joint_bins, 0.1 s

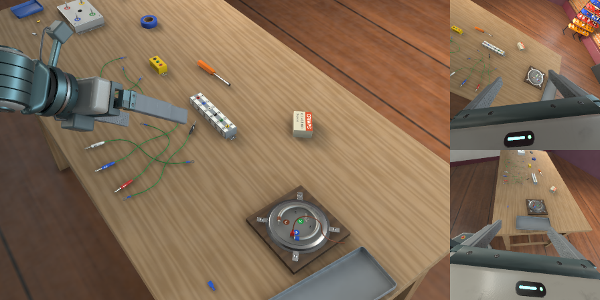R joints 68 26 -33 106 -86 91 -15, 592 -23 301, 7 76 -64, 100 -6 4, 128. L joints 31 97 13 137 87 -88 -88, 456 468 376, 72 12 -68, 53 -73 43, 128. Torso joints 620. Camera 309 -107 923, 30 60 -74, 89 -46 -1

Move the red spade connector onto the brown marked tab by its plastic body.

128 128 128 128 128 128 129 255 128 128 128 128 128 128 128 175 128
